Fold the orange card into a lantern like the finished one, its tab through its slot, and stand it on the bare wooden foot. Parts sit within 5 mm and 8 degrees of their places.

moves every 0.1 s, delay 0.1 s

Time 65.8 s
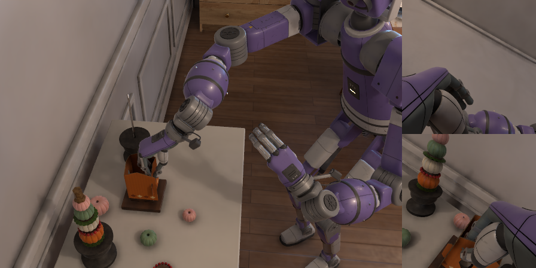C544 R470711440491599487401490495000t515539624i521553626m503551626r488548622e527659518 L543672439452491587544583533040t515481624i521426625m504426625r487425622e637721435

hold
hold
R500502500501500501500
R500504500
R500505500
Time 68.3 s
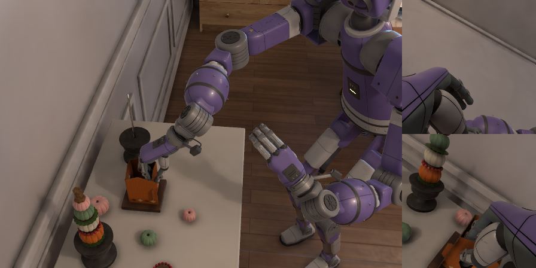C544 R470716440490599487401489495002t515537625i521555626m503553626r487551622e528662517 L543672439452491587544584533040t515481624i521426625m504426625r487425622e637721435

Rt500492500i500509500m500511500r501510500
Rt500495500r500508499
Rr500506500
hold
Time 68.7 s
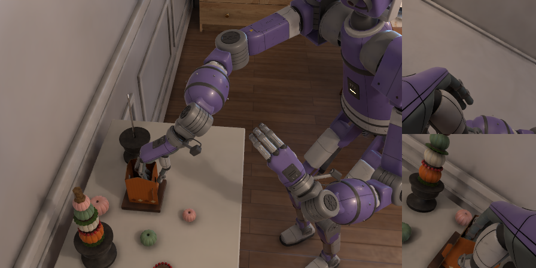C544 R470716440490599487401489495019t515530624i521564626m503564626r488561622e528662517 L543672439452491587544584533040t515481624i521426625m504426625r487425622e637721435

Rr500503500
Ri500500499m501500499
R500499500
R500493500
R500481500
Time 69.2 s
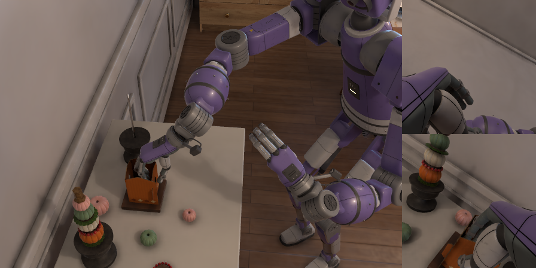C544 R470716440490599487401489495020t515529624i521564625m504564625r488565622e528662517 L543672439452491587544584533040t515481624i521426625m504426625r487425622e637721435

R501471500500500501500
R503469501499500503500
R507472502498500505500t500495500i500505500m500505500r500505500
R512476503495500509500t500490500i500511500m500510500r500510500
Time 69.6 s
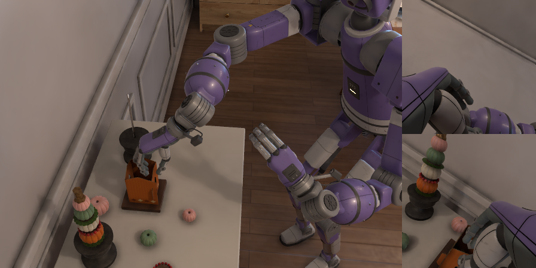C544 R470705440488598487401487495020t515529624i521564625m504565625r488565622e526657519 L543672439452491587544584533040t515481624i521426625m504426625r487425622e637721435

R515480504494500512500t500486500i500514501m500514501r500512500e492495520
R518483505493500514500r500510500e493495519
R519484504493500514500i500505500m500505500
R519485504493500514500
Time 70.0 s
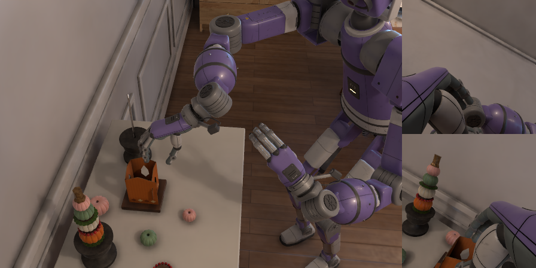C544 R476696441471593479405470497047t515516625i521578626m504578626r488578622e523655528 L543672439452491587544584533040t515481624i521426625m504426625r487425622e637720435

R518484504492500514500
R519484504492500515500
R516487504494500512500
R509493502497500506500
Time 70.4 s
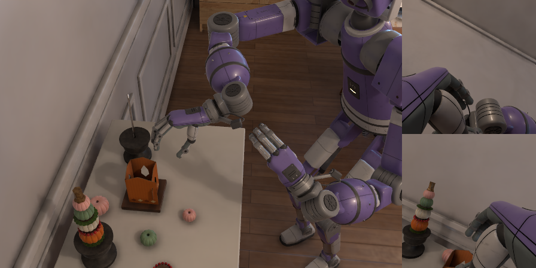C544 R483688443451582469414449502050t515514625i521579625m504579625r488580622e522655533 L543672439452491587544583533040t515481624i521426625m504426625r487425622e637720436

hold
hold
hold
hold
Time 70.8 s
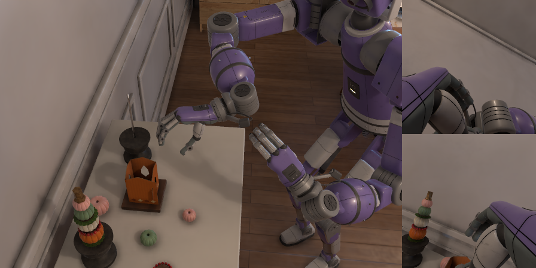C544 R485686443447578467417445503050t515514625i521579625m504579625r488580622e522656533 L543672439452491587544584533040t515481624i521426625m504426625r487425622e637720436

hold
hold
hold
hold
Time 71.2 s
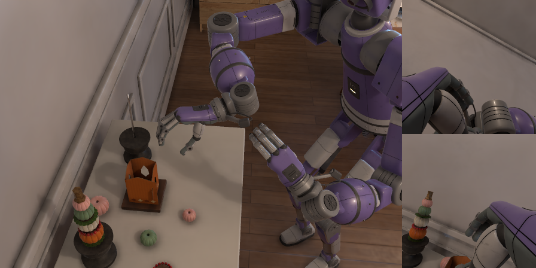C544 R485686443447578467417445503050t515514625i521579625m504579625r488580622e522656533 L543672439452491587544584533040t515481624i521426625m504426625r487425622e637720436

hold
hold
hold
hold
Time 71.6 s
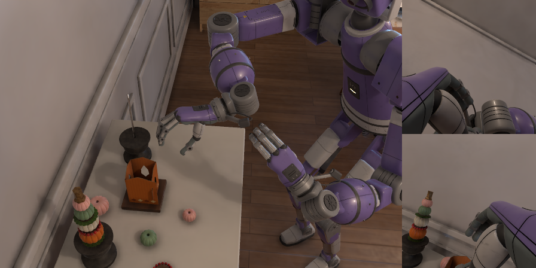C544 R485686443447578467417445503050t515514625i521579625m504579625r488580622e522656533 L543672439452491587544584533040t515481624i521426625m504426625r487425622e637720436

done
